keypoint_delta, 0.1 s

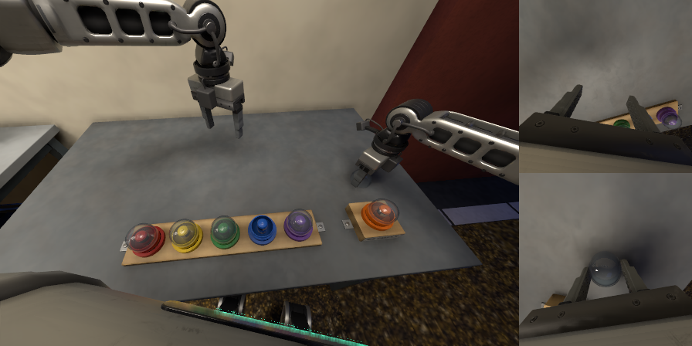R 312 415 321, 0 100 0, 82 0 57, 53. L -92 273 376, 0 100 0, 89 -1 -46, 80. Base. Head 10 51. Camera 430, 0 77 63, 100 0 0

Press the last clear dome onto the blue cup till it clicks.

R490466494504500503496500497 B500500500 E499500
